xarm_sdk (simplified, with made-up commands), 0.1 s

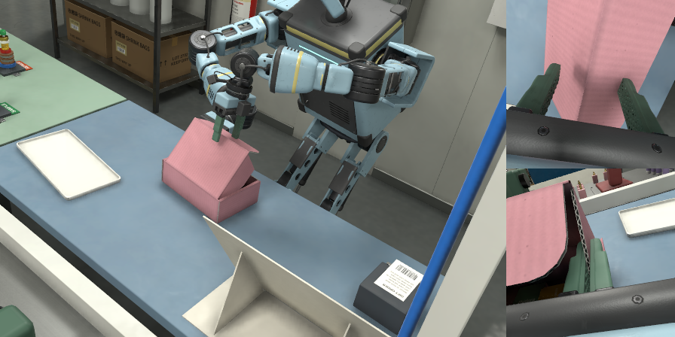R 641 -33 121, 100 3 -8, 3 -100 -2, 2. L 627 90 191, 21 1 -98, -98 -3 -21, 66. Base. Camera 1489 985 933, -61 -56 -56, -72 68 12
right.set_servo_cartesian([641.3, -33.5, 121.2, -167.9, -85.1, -10.3])
right.set_gripper_position(18)
left.set_servo_cartesian([627.3, 90.2, 191.4, -168.1, 0.2, -88.0])
left.set_gripper_position(509)
base.move(0.0, 0.0, 0.0)

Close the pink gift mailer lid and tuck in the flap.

right.set_servo_cartesian([642.5, -33.4, 122.3, -168.9, -84.2, -9.5])
right.set_gripper_position(2)
left.set_servo_cartesian([628.2, 90.5, 186.4, -168.1, 0.3, -88.1])
left.set_gripper_position(512)
